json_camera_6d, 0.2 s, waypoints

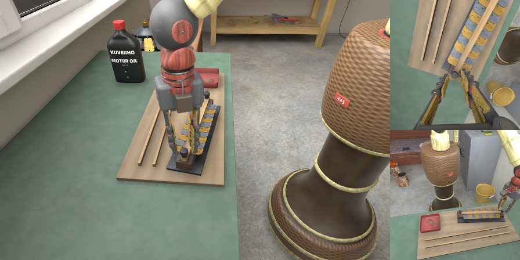R -28 33 579, 3 76 65, 96 -20 19, 33. Camera 504, -2 -76 -65
{"arm": {"position": [-0.028, 0.033, 0.579], "rotation": [-0.270, -0.624, 0.733, 0.962, -0.195, 0.189], "gripper": 0.033}}

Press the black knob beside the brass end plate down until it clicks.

{"arm": {"position": [-0.027, 0.036, 0.581], "rotation": [-0.270, -0.624, 0.734, 0.962, -0.195, 0.189], "gripper": 0.033}}
